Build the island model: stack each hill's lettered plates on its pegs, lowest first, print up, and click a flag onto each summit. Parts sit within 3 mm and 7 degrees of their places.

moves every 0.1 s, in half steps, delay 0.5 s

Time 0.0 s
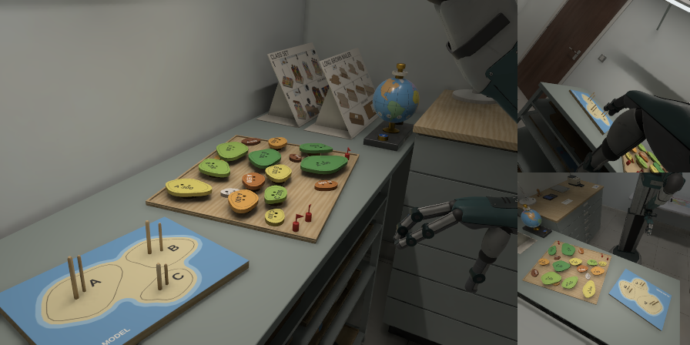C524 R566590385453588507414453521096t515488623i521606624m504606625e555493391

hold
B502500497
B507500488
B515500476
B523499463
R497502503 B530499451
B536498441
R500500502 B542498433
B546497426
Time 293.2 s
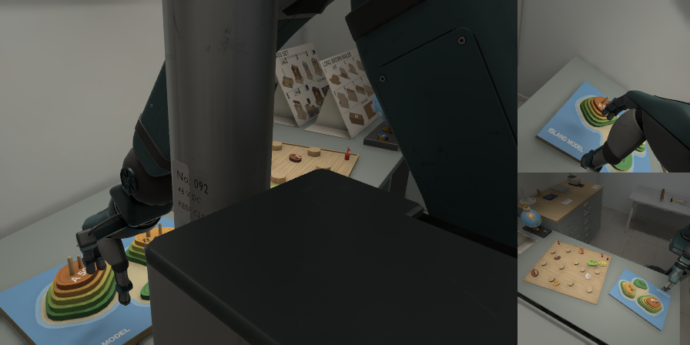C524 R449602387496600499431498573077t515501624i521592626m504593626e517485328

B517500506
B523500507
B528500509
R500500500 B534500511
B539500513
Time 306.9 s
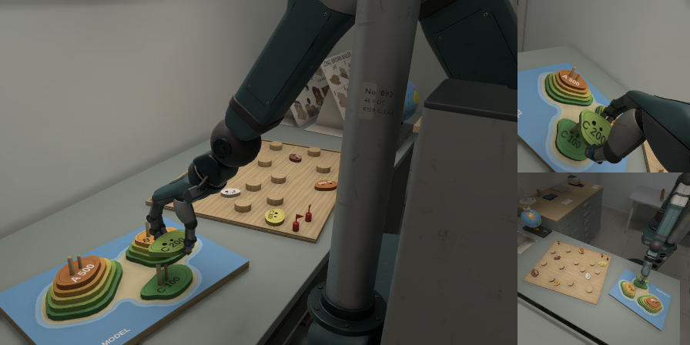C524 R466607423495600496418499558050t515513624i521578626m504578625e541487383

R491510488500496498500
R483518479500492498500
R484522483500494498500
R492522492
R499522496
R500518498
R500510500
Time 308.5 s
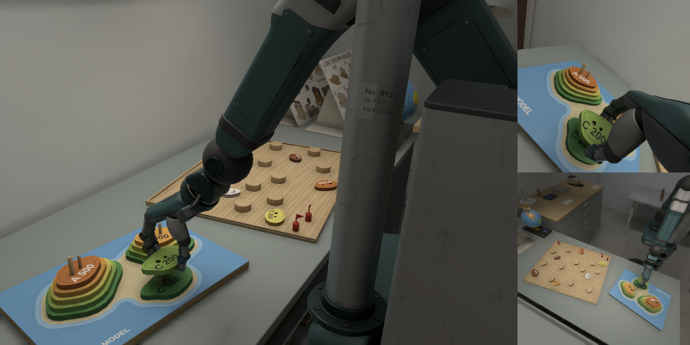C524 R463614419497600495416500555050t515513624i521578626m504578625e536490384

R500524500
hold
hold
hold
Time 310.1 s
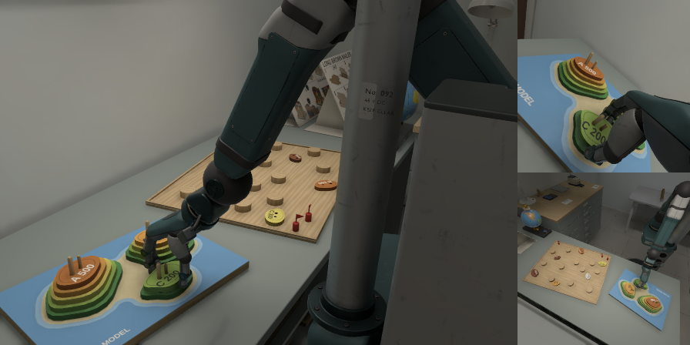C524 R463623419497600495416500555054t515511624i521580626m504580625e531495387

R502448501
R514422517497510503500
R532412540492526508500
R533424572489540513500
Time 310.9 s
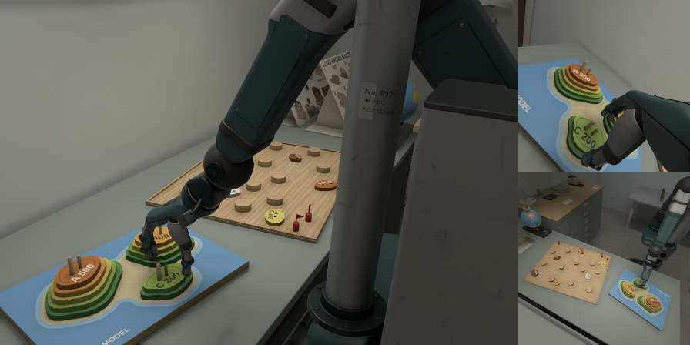C524 R464614421496600495418500557072t515503625i521590626m504590625e537490385

R465502640493534514500
R460502637494528512500
R455502636494524512500
R454502632496522511500
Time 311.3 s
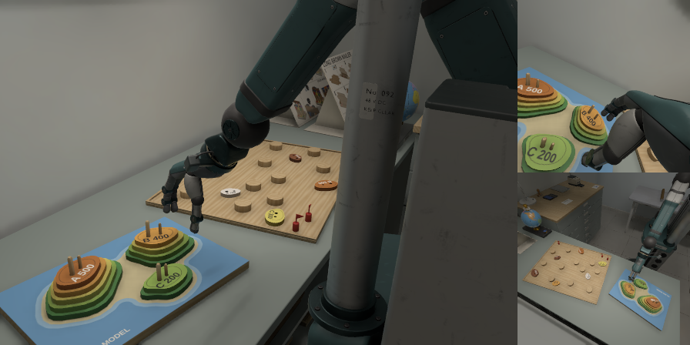C524 R467602439483598489439498579072t515503625i521590626m504590625e544487388

R455502625496520511500
R460502610498516509500
R468502585499512506500
R482502554501508506500
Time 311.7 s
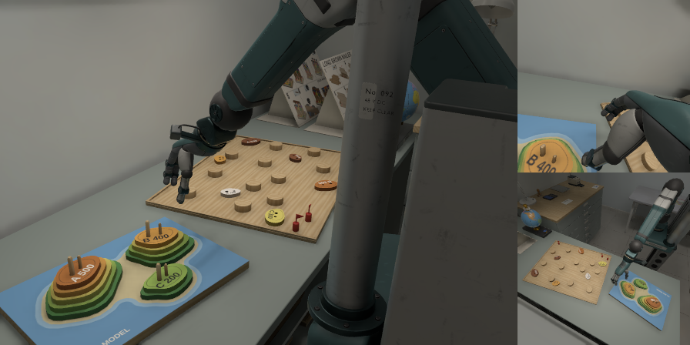C524 R459601466471595488460499592072t515503625i521590626m504590625e538497400

R491502525501504504500
hold
hold
R502500500
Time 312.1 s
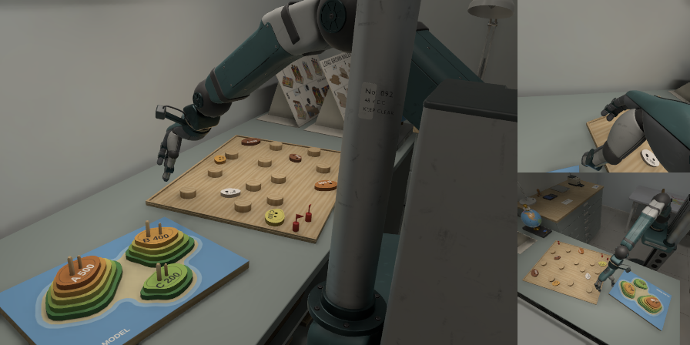C524 R449601491463592489473501596072t515503625i521590626m504590625e532512412

hold
hold
Rt500498500i499503500m500493498
Rt500493500i497508500m500473489
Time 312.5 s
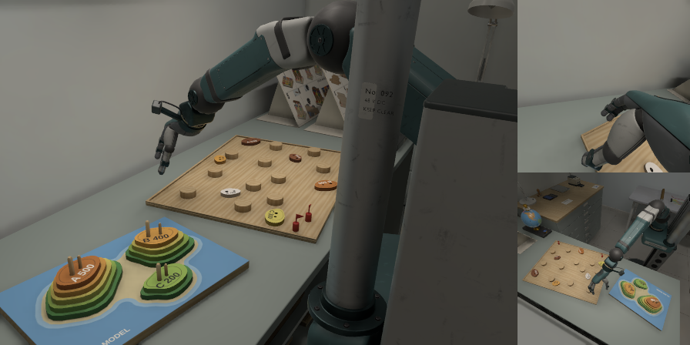C524 R446602498461591490477501597072t515503625i521590626m504590625e530518416

Rt500488500i495513499m501461471
Rt500487499i495512498m502464459
Rm502480465
Rm501493481
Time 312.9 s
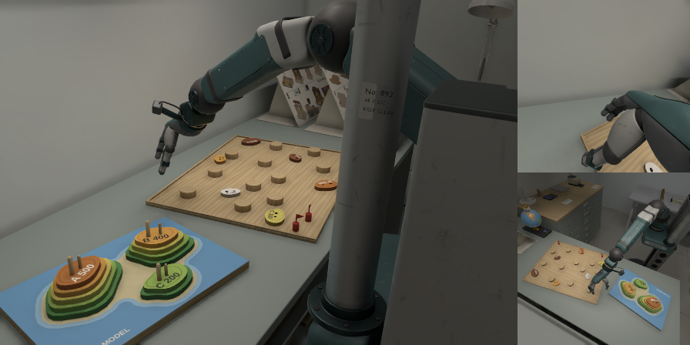C524 R447602498461591490477500597072t515503625i521590626m504590625e531518416

Rm501498493
Rt500499500m500499494
hold
Rm500500497 B504500500
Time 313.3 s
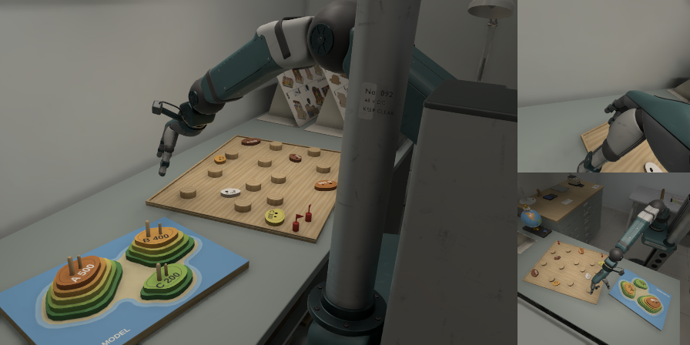C524 R447602498461591490477500597071t515490624i516604624m505547590e531518416

B511500500
B520500501
B528500501
B536500501
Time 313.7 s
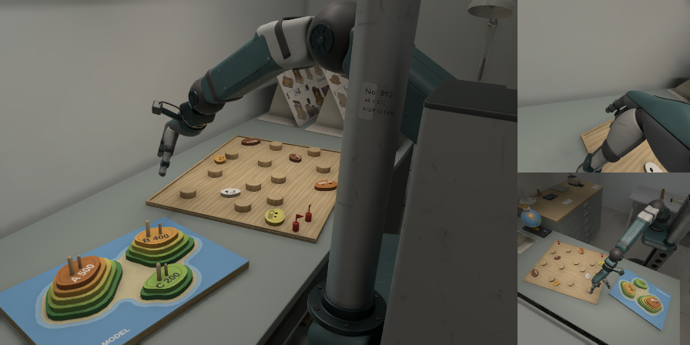C524 R447602498461591490477500597072t515488623i515605624m506543576e531518416

B543500501
B550500501
B556500501
B561500502
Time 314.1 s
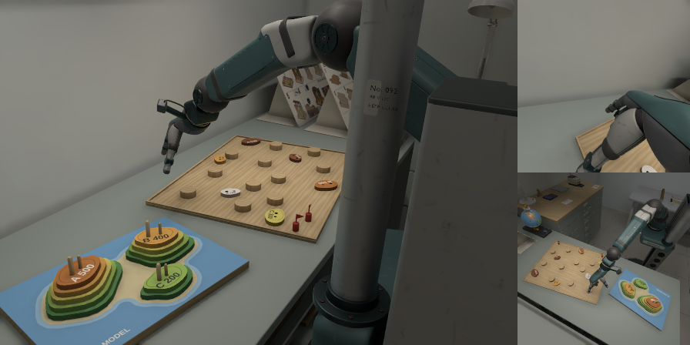C524 R449602502461591490477500597072t515488623i515605624m506543575e532518419

B565500502
B569500502
B573500502
B575500503
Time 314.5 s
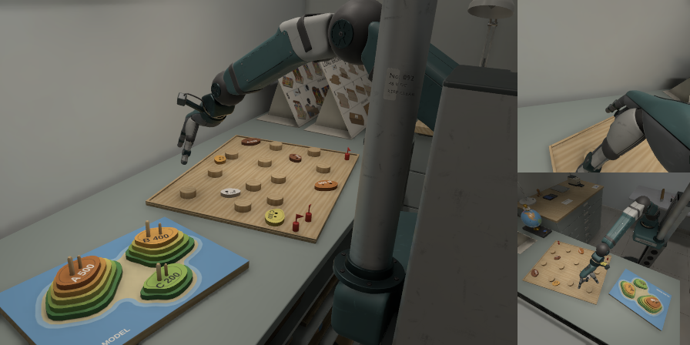C524 R457602518461591490476500597072t515488623i515605624m506543575e541518434

B576500503
B576500503
B576500502
B575500502
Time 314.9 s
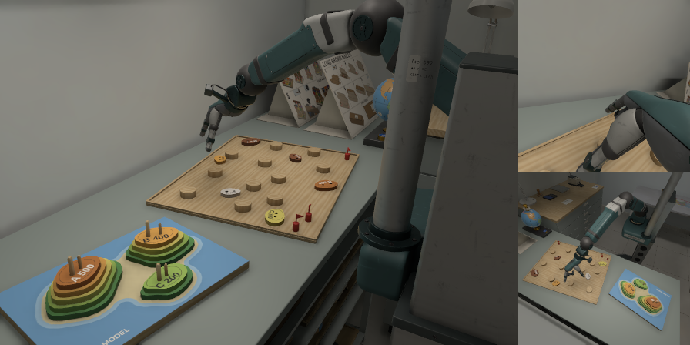C524 R470602541461591490476500597072t515488623i515605624m506543575e553518456

B572500502
B569500503
B566500503
B561500502
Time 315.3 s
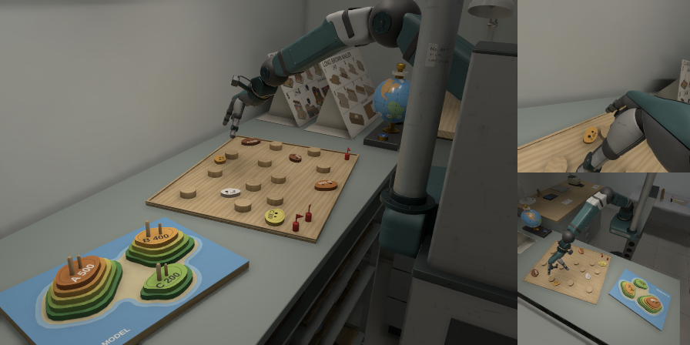C524 R484602567461591490475500597072t515488623i515605624m506543575e568518483

B556500502
B549500501
B543500501
B536500501
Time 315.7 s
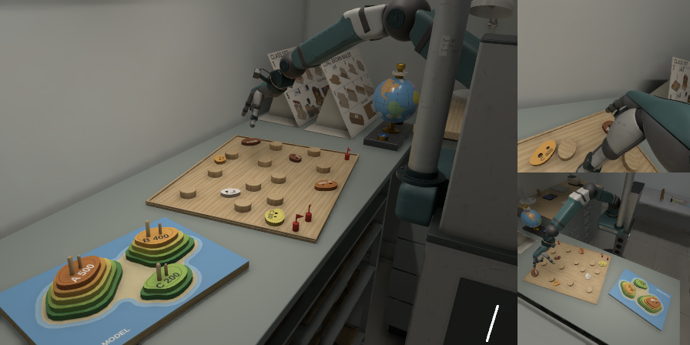C524 R497602592461591489475500597072t515488623i515605624m506543575e581518509

B529500501
B521500501
B512500500
hold
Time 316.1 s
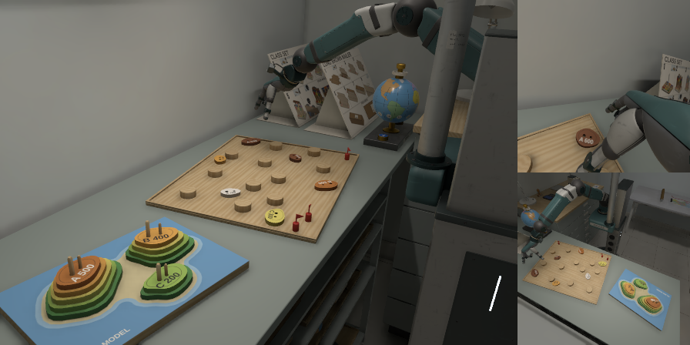C524 R507602611461591489474500597072t515488623i515605624m506543575e592518529

hold
hold
hold
hold
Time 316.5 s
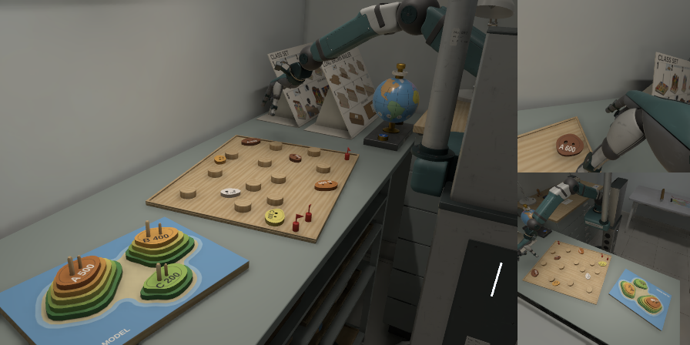C524 R512602620461591489474500597072t515488623i515605624m506543575e598518540

hold
hold
hold
hold
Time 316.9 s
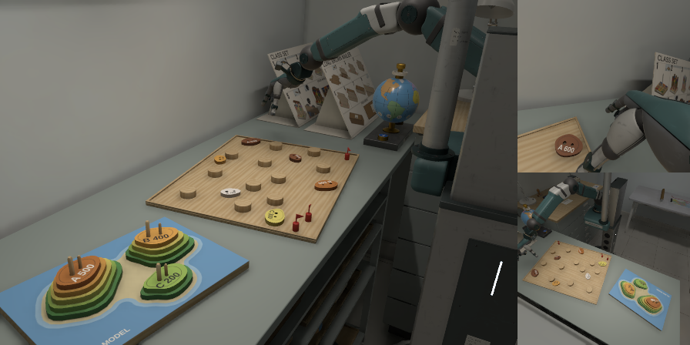C524 R512602621461591489474500597072t515488623i515605624m506543575e598518541

R498502499t500503501i500499500
R489512496500498500500t500514501i500489501
R478522493500496500500t500513501
R471528490500496500500t500512500i500486501
R469528489500496500500t500503500i500493501
R471528488500496500500t500502500i500498500
R471528490500496500500t500508500i500494500m500500499
